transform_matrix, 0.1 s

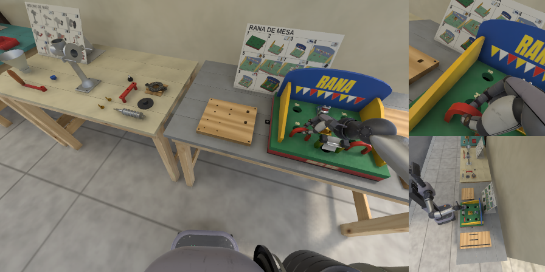R 501 -362 52, 13 46 -88, 96 -28 -1, 3, tips 13 28 104, 13 49 105, 6 38 53, -9 36 47. Base. Camera 122 0 529, 58 2 -82, 3 -100 0
matrix: 0.249 0.960 0.129 0.501 0.843 -0.280 0.460 -0.362 0.478 -0.005 -0.878 0.052; gripper: 0.003; thumb: 0.013 0.028 0.104; index: 0.013 0.049 0.105; middle: 0.006 0.038 0.053; ring: -0.009 0.036 0.047
base: 0.000 0.000 0.000

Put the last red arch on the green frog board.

matrix: 0.249 0.960 0.128 0.501 0.843 -0.280 0.460 -0.362 0.477 -0.007 -0.879 0.051; gripper: 0.000; thumb: 0.014 0.034 0.102; index: 0.014 0.043 0.103
